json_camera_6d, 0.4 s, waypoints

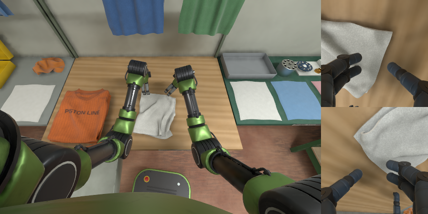R 63 -102 867, -39 37 84, -62 57 -54, 39, tips 0 -29 146, 12 27 147, -12 27 146. L -83 -111 878, 10 55 83, -3 -83 55, 42, tips 0 30 145, 12 -29 147, -12 -29 147. Base. Head 8 60. Camera 1596, 0 -50 -87
{"right": {"position": [0.063, -0.102, 0.867], "rotation": [0.685, 0.729, -0.009, -0.617, 0.574, -0.538], "gripper": 0.039, "thumb": [0.000, -0.029, 0.146], "index": [0.012, 0.027, 0.147], "middle": [-0.012, 0.027, 0.146]}, "left": {"position": [-0.083, -0.111, 0.878], "rotation": [-0.995, 0.076, 0.069, -0.026, -0.835, 0.550], "gripper": 0.042, "thumb": [0.000, 0.030, 0.145], "index": [0.012, -0.029, 0.147], "middle": [-0.012, -0.029, 0.147]}, "base": [0.000, 0.000, 0.000], "head": [0.138, 1.049]}

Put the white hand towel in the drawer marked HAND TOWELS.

{"right": {"position": [0.058, -0.102, 0.873], "rotation": [0.773, 0.634, -0.030, -0.549, 0.645, -0.532], "gripper": 0.039, "thumb": [0.000, -0.029, 0.146], "index": [0.012, 0.027, 0.147], "middle": [-0.012, 0.027, 0.146]}, "left": {"position": [-0.084, -0.114, 0.883], "rotation": [-0.995, 0.061, 0.078, -0.008, -0.834, 0.551], "gripper": 0.041, "thumb": [0.000, 0.029, 0.145], "index": [0.012, -0.029, 0.147], "middle": [-0.012, -0.028, 0.147]}, "base": [0.000, 0.000, 0.000], "head": [0.140, 1.049]}
